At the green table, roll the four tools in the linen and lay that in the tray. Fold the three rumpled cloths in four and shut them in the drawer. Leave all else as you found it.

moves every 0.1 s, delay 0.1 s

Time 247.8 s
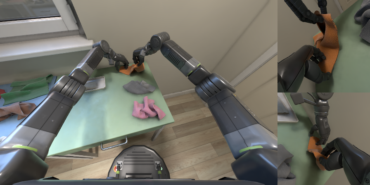C555 R503608378493600506424491565003t519542622i520560625m505560624r487558622l472559610e575577303 L472629390492599510410497457043t515482624i521423625m504423626r487424622l473422609e436580302 E500548

L503502496503512502500
L503502496502511501500i501501500
L503504496502509501500m500499500
L502506496501506501500
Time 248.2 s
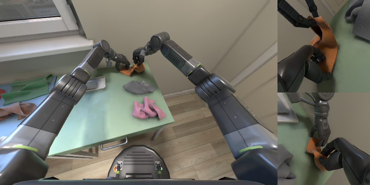C555 R503608378493600506424491565003t519542622i520560625m505560624r487558622l472559610e575577303 L474630389492598516404497471043t515482624i521424625m504424625r487424622l473422609e438579302 E500548

L500507497i500501501
L500507497
L499507497499501501500i501500501m500498501
Lm500497502
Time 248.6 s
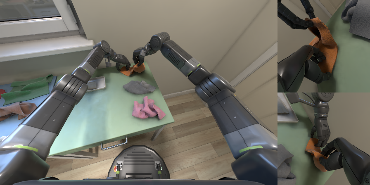C555 R503608378493600506424491565003t519542622i520560625m505560624r487558622l472559610e575577303 L474630390493598518403498474041t515482624i521425625m504425624r487424622l473422609e439579303 E500548

hold
L499507496i501499501
hold
Li501498500m500496501
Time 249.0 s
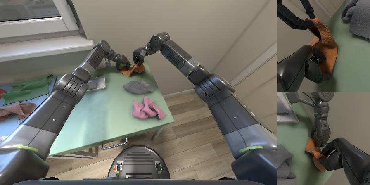C555 R503609379493600506424491565003t519542622i520560625m505560624r487558622l472559610e574577303 L474630390494598518403498475041t515482624i521426626m504426625r487424622l473422609e438579303 E500548

L499506496i501498500
L499501496m500495501
L499496495
L499491495498500502500i501498500
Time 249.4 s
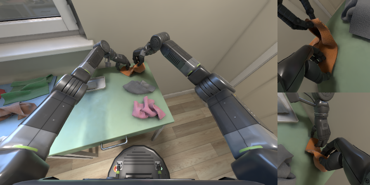C555 R503609378493600506424491565003t519542622i520560625m505560624r487558622l472559610e575577303 L474629389493598517403498475043t515482624i521424626m504423625r487424622l473422609e438579302 E500548

L499487496i501499500m500497501
L499489497m500499501
Li500501500m500502500
L500498498i499501500m500503499
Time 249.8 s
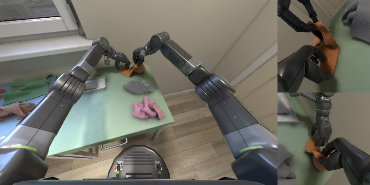C555 R503608378493600506424491565003t519542622i520560625m505560624r487558622l472559610e575577303 L473626388492598516403496475044t515482624i522423626m504422626r487424622l473422609e436579302 E500548

hold
hold
Lm500501500
hold
L501498499
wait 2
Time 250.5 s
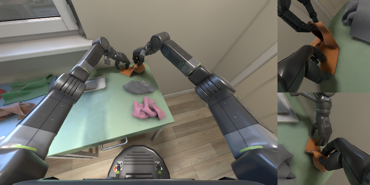C555 R503608378493600506424491565003t519542622i520560625m505560624r487558622l472559610e575577303 L474626388492598516403496475042t515482624i521424625m504424625r487424622l473422609e437578302 E500548

hold
L501496497501502499500i500501500r500502500l500502500
L502494497502505498500t500499500i500502500m500502500
L504495496502507496500t500496500i500503500r500506500l500506500
L506497496502509495500t500498500i500502500r500501500l500501500
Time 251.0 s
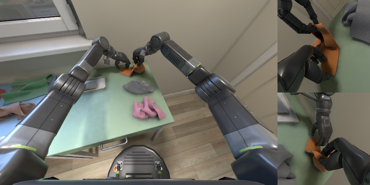C555 R503608378493600506424491565003t519542622i520560625m505560624r487558622l472559610e575577303 L474625388494598518402498479040t515481624i521426625m504426625r487425622l473423609e436578302 E500548

L507500495501510495500t500497500i500502500m500501500r500504500l500504500
L507503496501509496500t500501500i500499500r500498500l500498500
L505507497500506498500t500501500i500499500
L503509498500503499500
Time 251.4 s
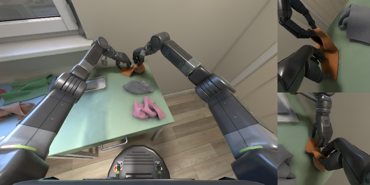C555 R503608378493600506424491565003t519542622i520560625m505560624r487558622l472559610e575577303 L477626387503598520401505491037t515479624i521427625m504427625r487428622l473426609e440577303 E500548

L501508498
L500508497
L500506498
L500504498
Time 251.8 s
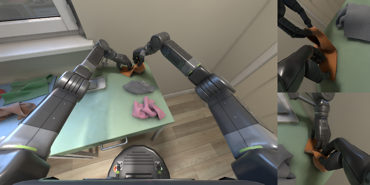C555 R503608378493600506424491565003t519542622i520560625m505560624r487558622l472559610e575577303 L478630387504598520400505493038t515480624i521426625m504427625r487426622l473424609e442576304 E500548

L500502498
Lm500499500
hold
hold
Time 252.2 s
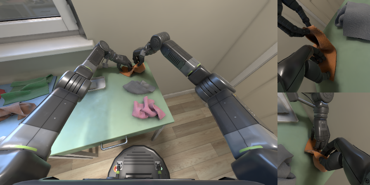C555 R503609378493600506424491565003t519542622i520560625m505560624r487558622l472559610e575577303 L478630388504598520400506493038t515480624i521426625m504427625r487426622l473424609e443576304 E500548

Li500501500
L499501497500500499500
L499503497500500497500
L498504497500499495500
L499503497500499495500
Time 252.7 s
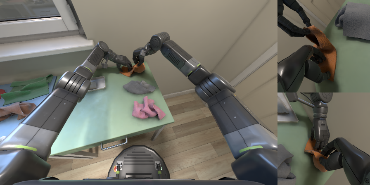C555 R503609378493600506424491565003t519542622i520560625m505560624r487558622l472559610e575577303 L478631388508598520401510493037t515480624i521427625m504427625r487426622l473424609e442577304 E500548

L499503497m500498501
R500499499
L500502497500500500500t501497500i500502500m500500501r500505499l500505500
Lt501491499i500505499m500502500r500506499l500506500
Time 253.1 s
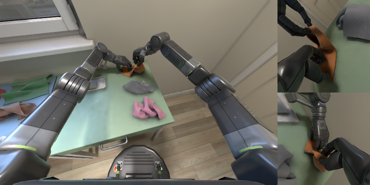C555 R503608378493600506424491565003t519542622i520560625m505560624r487558622l472559610e575577303 L478631388511597520401513492037t515479624i521428625m504427625r487427622l473425609e441578303 E500548

L501502498499500499500t501484497i500508498m500503499
L502502498499500499500t501484496i500509498m500504499r500504500l500503500
L502501497500500499500t501488497i500508499m500504500l500503500
L501502497500500499500i500507499m500504500r500503500l500503500
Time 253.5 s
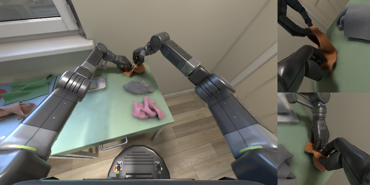C555 R503609378493600506424491565003t519542622i520560625m505560624r487558622l472559610e574577303 L479631388513597520401515492015t516464621i521435624m504432624r487433621l473431609e442577304 E500548

L500502497500500498500t501495499i500505499r500503500l500503500
L501501497500500498500t501495499i500505499m500504500r500504500l500503500
L502501497500500498500t501495499i500505499l500503500
L502501497500500498500t501495499m500503500r500503500l500503500
